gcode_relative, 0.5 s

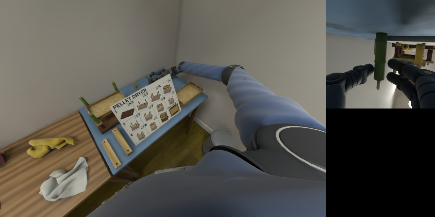R 929 -183 854, -3 99 -10, -100 -3 0, 26, tips 0 -25 177, 15 24 178, -15 24 178. Base. Camera 128 -31 1479, 57 -20 -80, -33 -94 0

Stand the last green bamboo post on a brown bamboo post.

G91 G1 X1.2 Y0.3 Z5.5 A-5.6 B-0.3 C0.0 S43.6
M100 (thumb) 0.0 -4.8 0.0
M100 (index) 0.0 5.1 0.0
M100 (middle) 0.0 5.1 0.0
